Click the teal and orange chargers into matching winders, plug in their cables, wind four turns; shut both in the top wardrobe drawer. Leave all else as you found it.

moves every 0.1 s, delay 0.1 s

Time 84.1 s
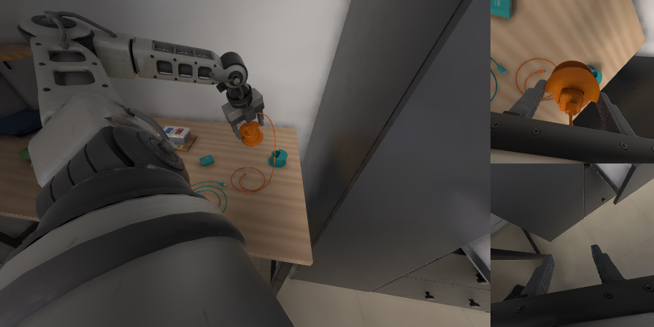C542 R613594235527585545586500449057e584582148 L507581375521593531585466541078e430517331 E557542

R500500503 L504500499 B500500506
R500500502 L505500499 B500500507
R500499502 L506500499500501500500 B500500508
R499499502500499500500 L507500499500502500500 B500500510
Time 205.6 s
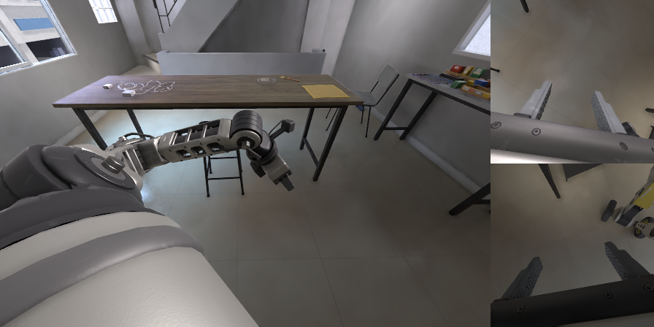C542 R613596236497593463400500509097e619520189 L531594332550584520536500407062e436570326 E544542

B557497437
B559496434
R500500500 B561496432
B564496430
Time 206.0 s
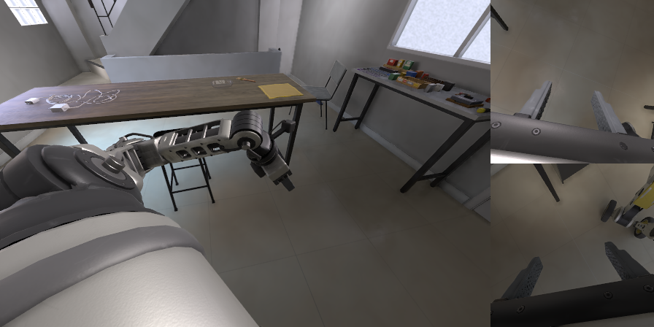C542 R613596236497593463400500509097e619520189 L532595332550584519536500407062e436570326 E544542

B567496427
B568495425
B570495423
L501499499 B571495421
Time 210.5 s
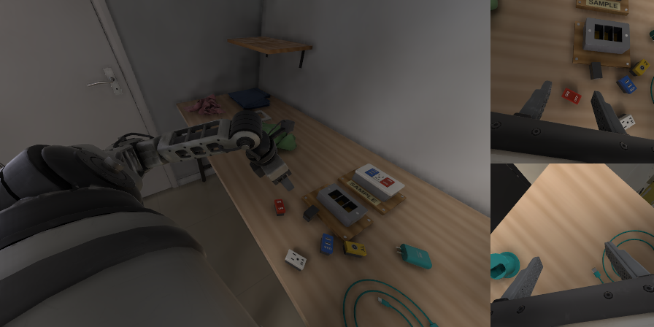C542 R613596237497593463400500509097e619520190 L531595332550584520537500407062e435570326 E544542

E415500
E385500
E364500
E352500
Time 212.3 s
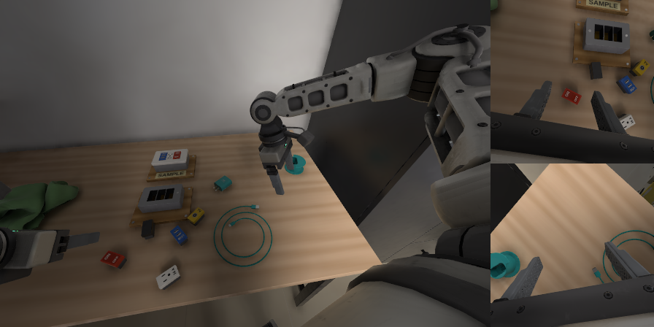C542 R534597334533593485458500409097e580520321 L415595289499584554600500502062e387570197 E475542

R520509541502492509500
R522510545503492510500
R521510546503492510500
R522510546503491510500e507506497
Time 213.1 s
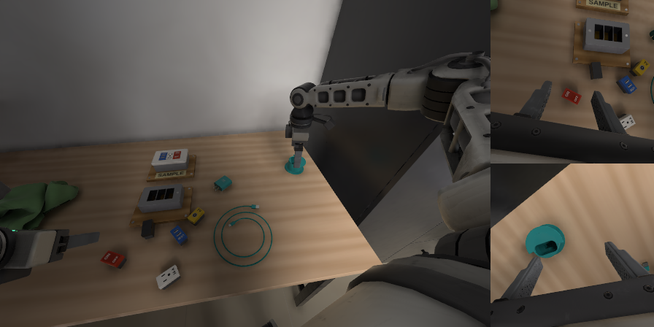C542 R551604370507600496480498402097e589528318 L415594289499584554600500502062e387570197 E475542

R510505524503495505500
R504502512
R502501504
hold
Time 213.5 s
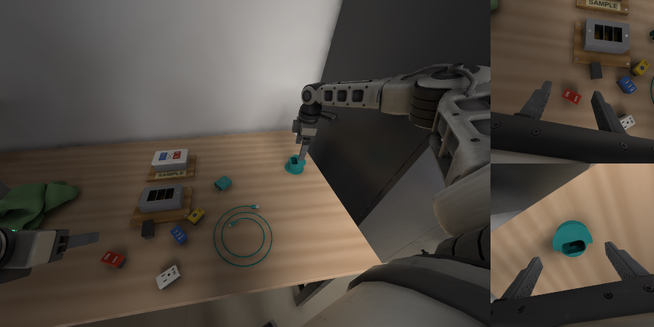C542 R556607381500600500488500401097e587531319 L415594289499584554600500502062e387570197 E475542

hold
R499508499
R498517499
R498524499
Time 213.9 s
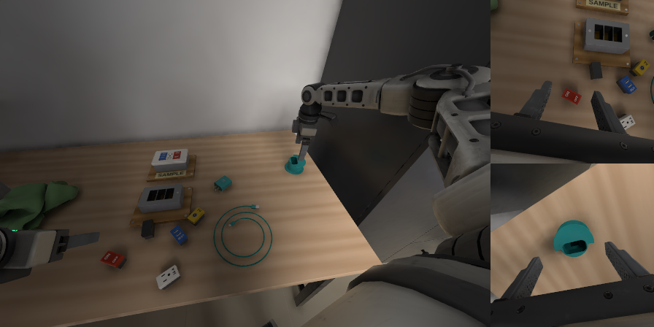C542 R556608381500600500488500401097e587532320 L415594289499584554600500502062e387570197 E475542

R498525499500500500493
R499522499e494507503
R500517500e494504503
R500509500
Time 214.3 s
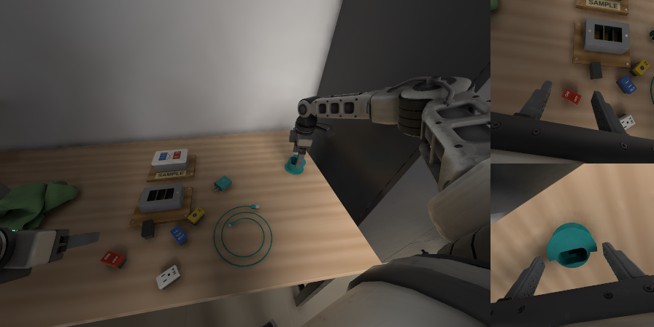C542 R555618381500600500488500401090e584536321 L415595289499584554600500502062e387570197 E475542

hold
hold
R500500500500500500460
R500500500500500500460
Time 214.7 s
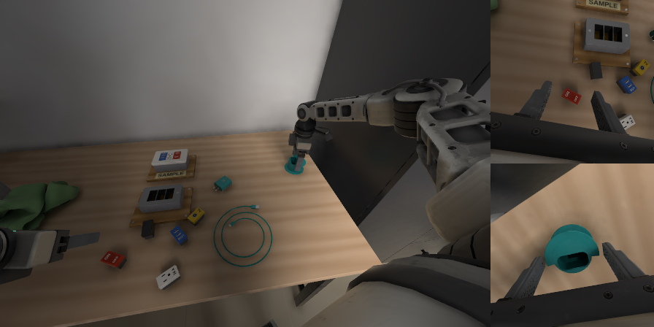C542 R555621381500600500488500401090e584537321 L415595289499584553600500502062e387570197 E475542

R500500500500500500460
R500500500500500500490
R500500500500500500490
R500500500500500500490
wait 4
R500489500
R500478498
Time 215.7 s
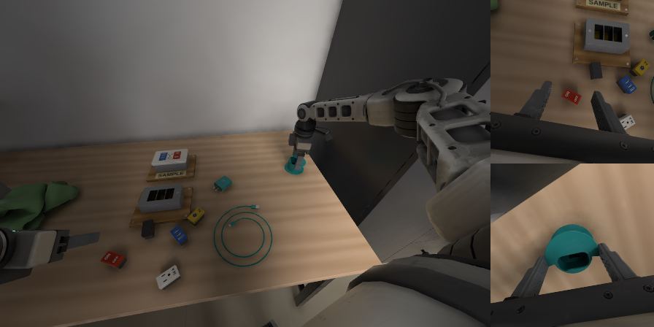C542 R555621381500600500488500401077e584537321 L415595289499584554600500502062e387570197 E475542

R497476486500498500500
R494481473500497500500
R492489461500496500500
R490497454499495500500
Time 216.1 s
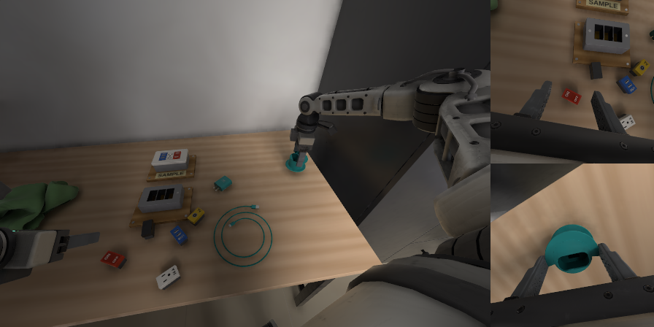C542 R554612375500600501490501400077e590532318 L415595289499584553600500502062e387570197 E475542

R489502450499495500500
R489502450499495500500e521498483
R489502449499495500500e519502484
R488503452499495500500e515506487
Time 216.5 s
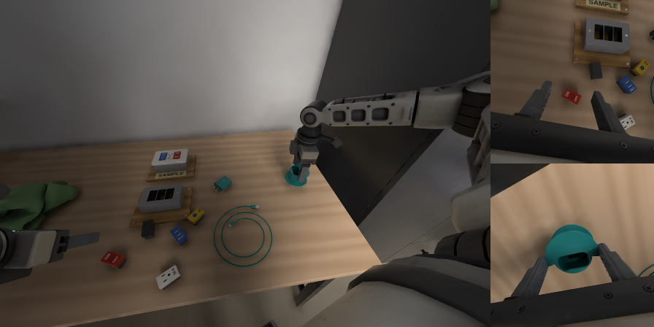C542 R550611354500600501498501400077e601531310 L415595289499584553600500502062e387570197 E475542

R491511462500496500500
R494518475
R497520487499499500500
R499518496
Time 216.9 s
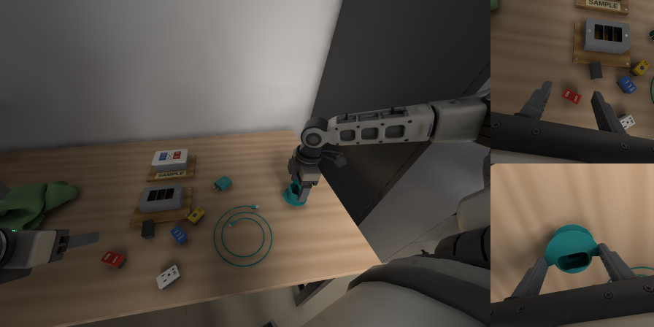C542 R546616338500600501503501400077e605534307 L415594289499584554600500502062e387570197 E475542

R500511500
R500504500500500501514
hold
R500500500500500500500
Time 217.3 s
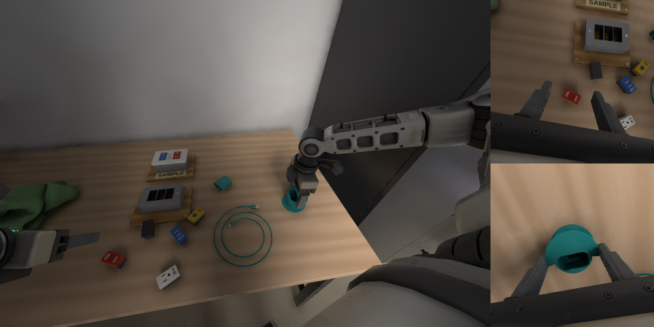C542 R546621337500600500504500400089e604535308 L415594289499584554600500502062e387570197 E475542

hold
hold
hold
R500489500
R498478501500499500500
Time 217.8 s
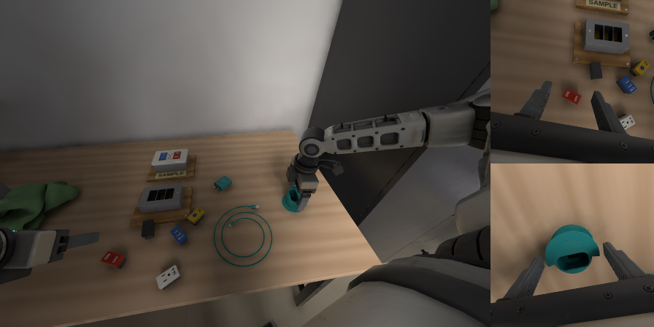C542 R546621337500600500504500400091e604535308 L415594289499584554600500502062e387570197 E475542

R489474504498496502500
R478477508497492504480
R465487513495487506500
R455497515494484508500
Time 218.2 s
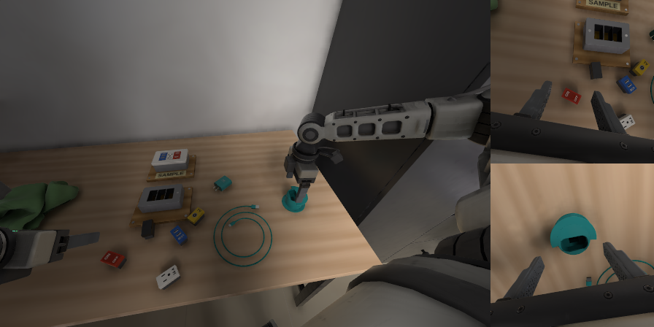C542 R541611338497600498510498400083e603533308 L415594289499584554600500502062e387570197 E475542

R450502516493483509500e460499528
R450503517494483510500e459501525
R451503517495483510500
R451502516496483511500
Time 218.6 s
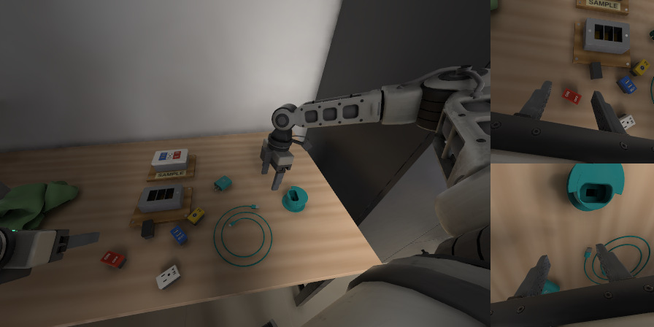C542 R520610345486598486535491407071e587532320 L415594289499584553600500502062e387570197 E475542

R451502516496483512500
R452502517496483512500
R454502517497484512500
R457501515498486511500
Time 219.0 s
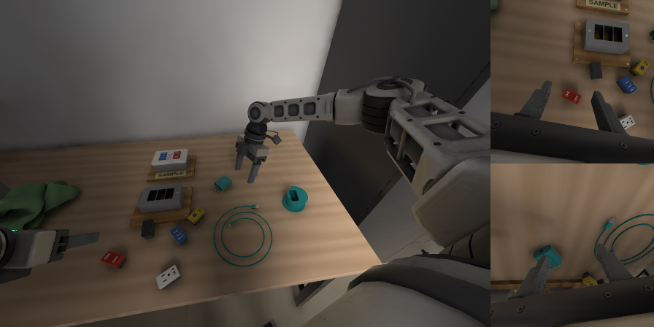C542 R499611352475593474559493419071e568539326 L415594289499584554600500502062e387570197 E475542

R467501512499490509500
R478501508499493506500
R490501505500497503500
hold
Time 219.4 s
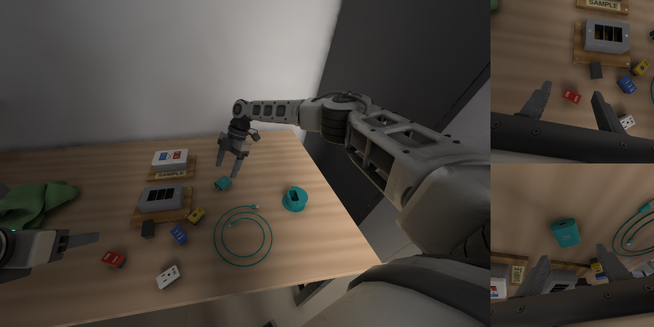C542 R484612357468588466572499430071e552545327 L415594289499584554600500502062e387570197 E475542

hold
hold
R500500500500500500500
hold
R500505500500499500490
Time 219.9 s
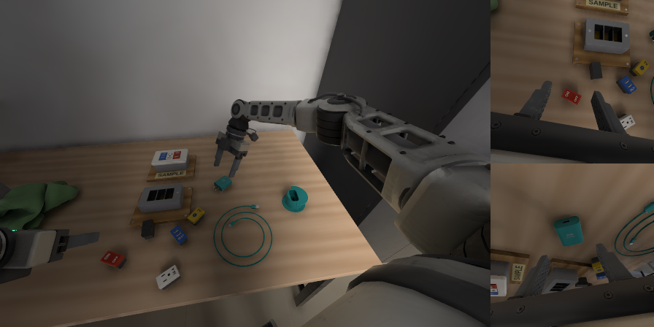C542 R483612357468588466572500431071e551545327 L415594289499584554600500502062e387570197 E475542

R500515500e494505499
R500524500e490510499
R500528500500499500500
R500526500
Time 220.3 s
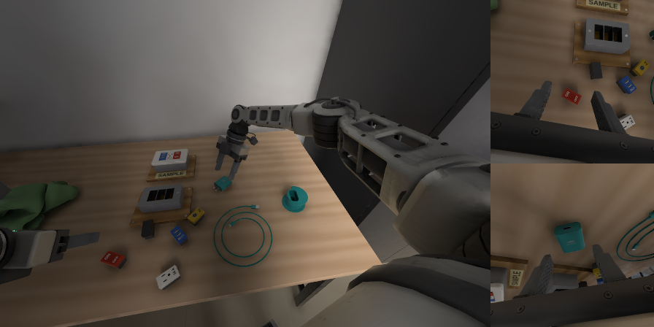C542 R483618357468588466573500432061e549548327 L415595289499584554600500502062e387570197 E475542

R499522500
R500515500
hold
hold
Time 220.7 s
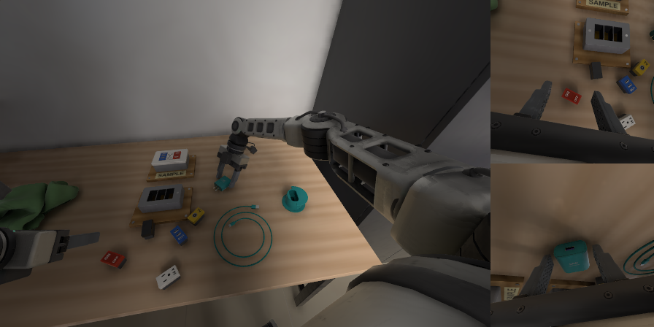C542 R483627357468588465574500432061e545554325 L415595289499584553600500502062e387570197 E475542

R500500500500500500460
R500500500500500500460
R500500500500500500460
R500500500500500500490
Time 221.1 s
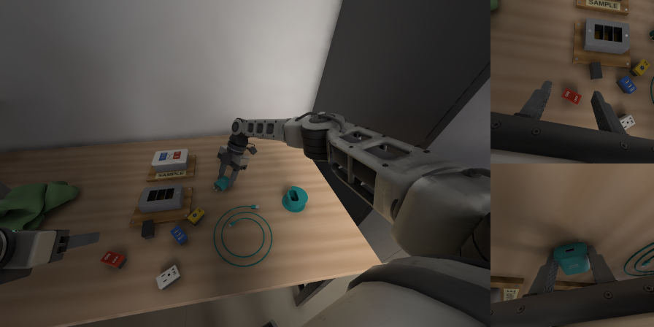C542 R483628357468588466573500432045e545554325 L415595289499584554600500502062e387570197 E475542

R500500500500500500490
R500500500500500500490
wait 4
R500487500
R501475500500500499500
R506468501501502495500
R513470500501504488500e508473505
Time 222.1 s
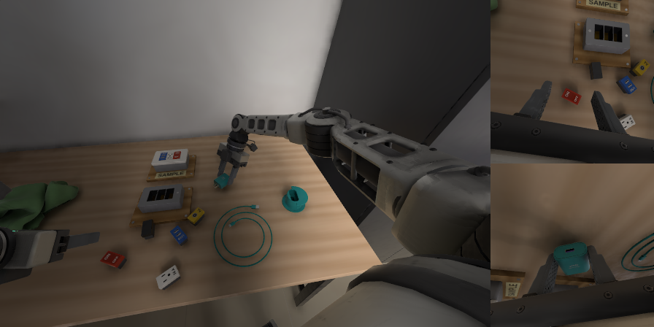C542 R483623357469589466573500432045e547551326 L415595289499584553600500502062e387570197 E475542

R522478500501506480500e501472503
R530488500502508474500e495477502
R533493499504510471500
R533492500505510470500
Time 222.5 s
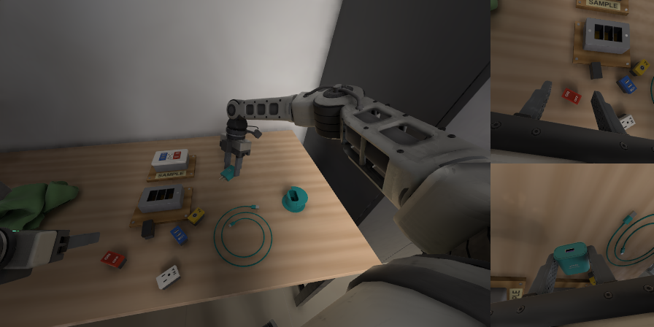C542 R492613358491595470565483426045e548540328 L415595289499585553600500502062e387570197 E475542

R533491500507509471500
R533490500509509472500
R533489500510509472500e489486498
R532489501511509472500e486488497
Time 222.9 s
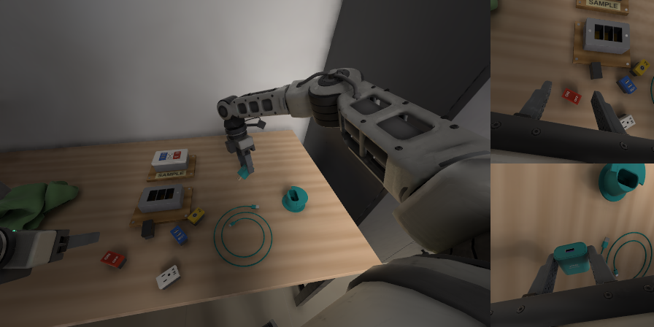C542 R507610358529593479542468415045e545534327 L415595289499584553600500502062e387570197 E475542

R532489501513508473500
R532489501515507474500
R532488501517506475500
R530487500517506475500
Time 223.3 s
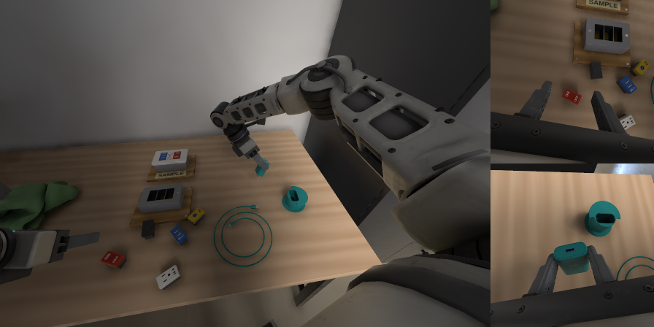C542 R521605358562578491518474405045e540530327 L415595289499585553600500502062e387570197 E475542

R527488500516505478500e491497498
R522490500514503481500e492499498
R516492501510502486500e495500498
R510495500506501492500e496499499
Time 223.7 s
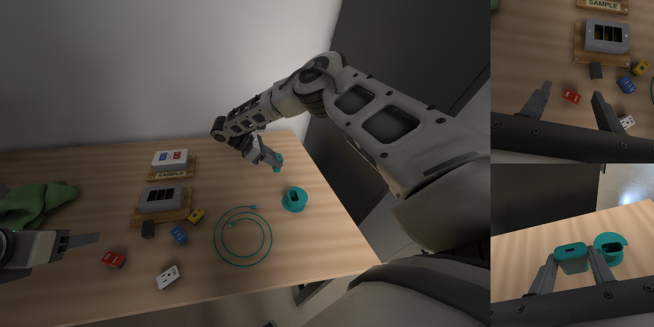C542 R533600358584554502506495400045e537529326 L415595289499584554600500502062e387570197 E475542

R505497500503500496500e499500500
Re499500500
hold
hold
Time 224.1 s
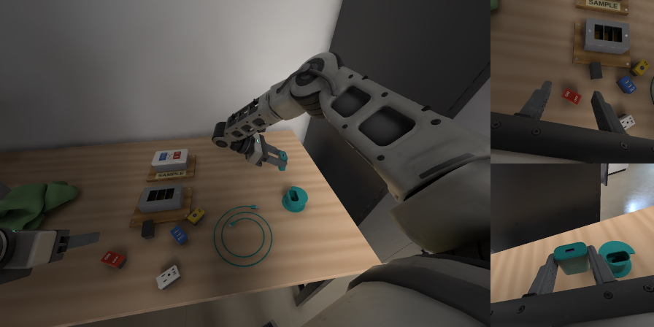C542 R536598359588547505506500400045e536529326 L415595289499584554600500502062e387570197 E475542

R504501491499501502500
R509503480498501504500
R514505470497500505500
R516506462496500506500
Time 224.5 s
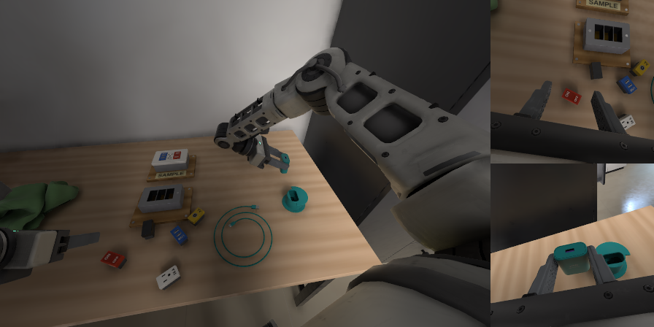C542 R538599354587550504505499400045e540527326 L415595289499584553600500502062e387570196 E475542

R516506462496501507500e529487500
R514507467496501506500
R509512479498501504500
R503515492
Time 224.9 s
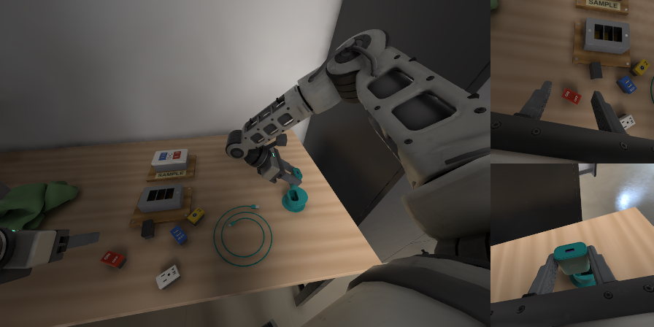C542 R544601341582557501505495400045e552522327 L415594289499584553600500502062e387570197 E475542

R501516499e501514502
R500515500e503517502
R500511500e501515502
R500506500
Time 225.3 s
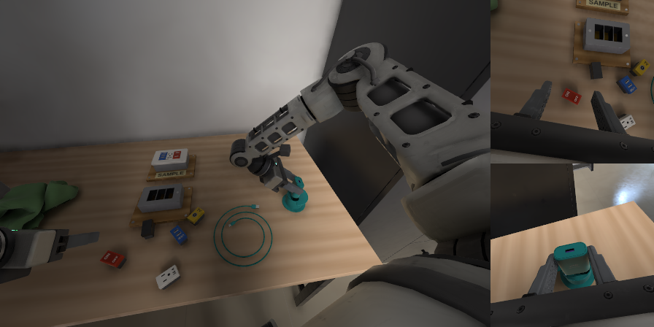C542 R545608337581559500505494400045e553527327 L415594289499584553600500502062e387570197 E475542

R500504500
R500503501
hold
R501501501
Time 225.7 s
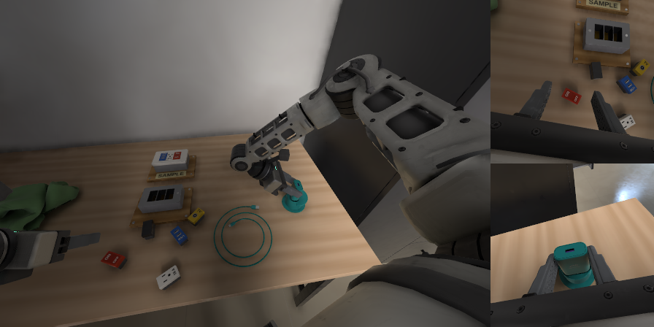C542 R545611337581559500505494400045e553530328 L415595289499585553600500502062e387570196 E475542

R501501501500500498500
R501500501501500497500
R500500501502500495500
R499500500503500494500
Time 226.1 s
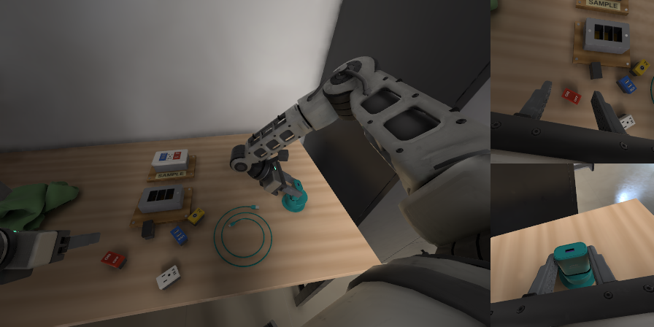C542 R546612338582557500505494400045e552531328 L415595289499584553600500502062e387570196 E475542

R499501500504500493500
R498501499504500494500
R499502499502500496500
R500503500501500498500
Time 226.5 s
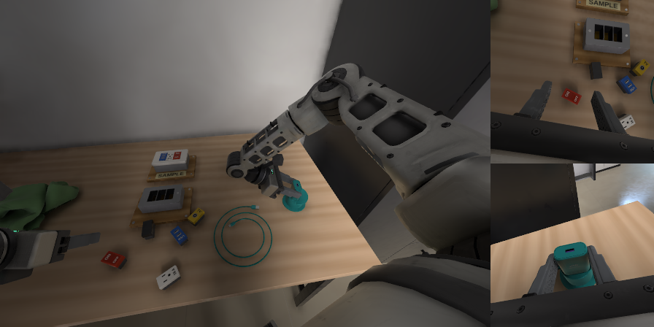C542 R545612338587549503504499400045e547534328 L415595289499584553600500502062e387570196 E475542

R500504500
R499504500
R499503500
R500502500500500500500
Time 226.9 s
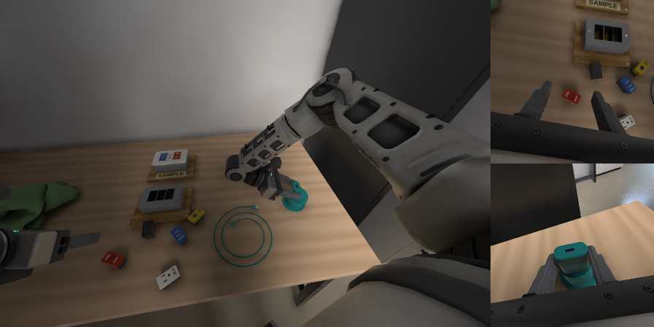C542 R545614338588547504504500400045e546535328 L415595289499584554600500502062e387570196 E475542

hold
hold
R500508500
R500513500
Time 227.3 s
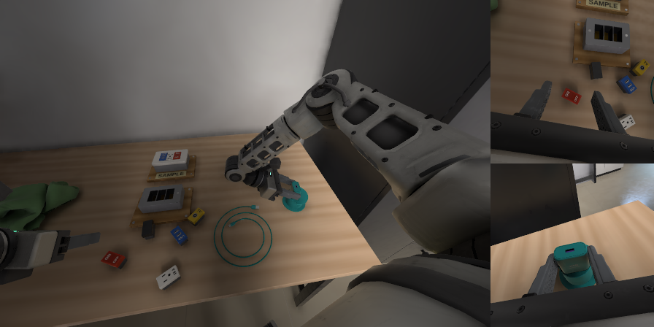C542 R545614338588547504504500400045e546536328 L415595289499584554600500502062e387570197 E475542

R501514500500500502500
R501515500500500504500
R501517500499500505500
R500516500499500505500
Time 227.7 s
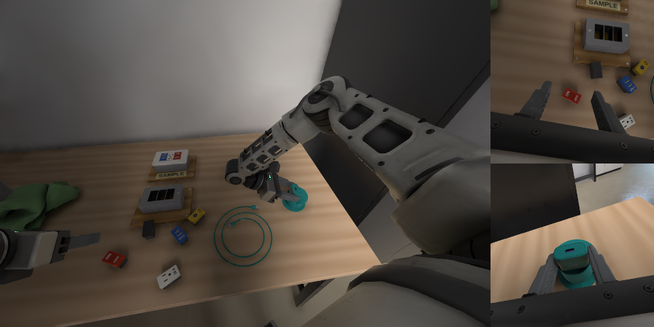C542 R545617338589546503504500400046e545538328 L415595289499584554600500502062e388570197 E475542

R500518500500500506500
R500520500
hold
hold
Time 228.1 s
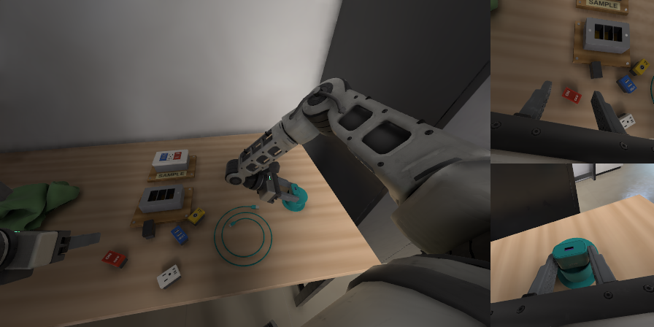C542 R545618339588547503504501400046e545539328 L415595289499584554600500502062e388570197 E475542

R501517500499500506500
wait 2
R501511500500500504500
R501506500500500503500e501496500
R501503500500500502500 Le500501501
R501502500500500501518
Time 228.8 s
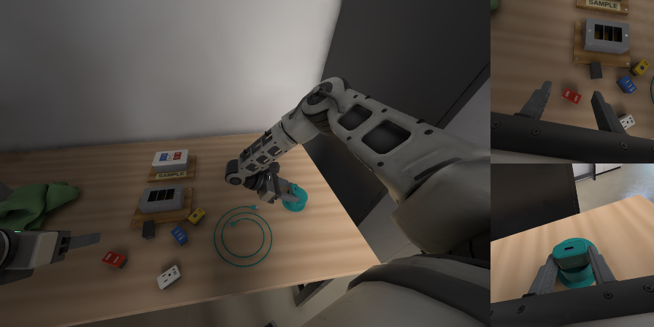C542 R545618338588547503504500400045e544539327 L415596289499584554600500502062e388570196 E475542

hold
R501502500
hold
hold
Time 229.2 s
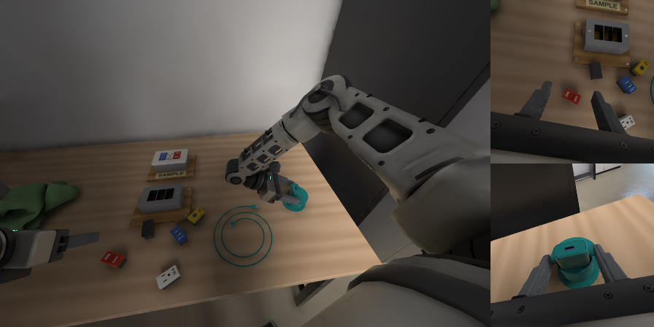C542 R545617338588548503504500400063e545538327 L415594289499584554600500502062e387570197 E475542

hold
R494490500 L500501500500500500464
R488480499499499501500
R485477499496496503500
R485481500492491506500e501479499
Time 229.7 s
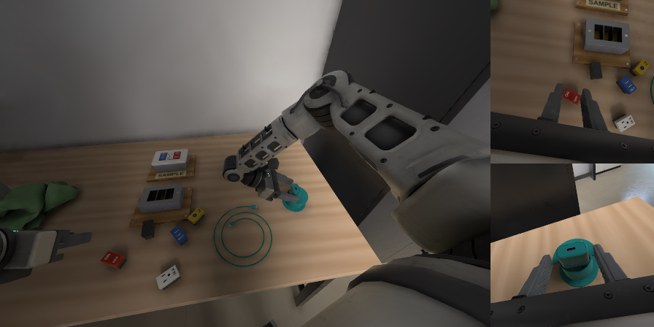C542 R543613338587548504504500400063e545535327 L415595289499584554600500502026e387570196 E475542

R487487501488485509500e507479499
R488494500485481512500
R490497500484480513500
R490497500484479513500
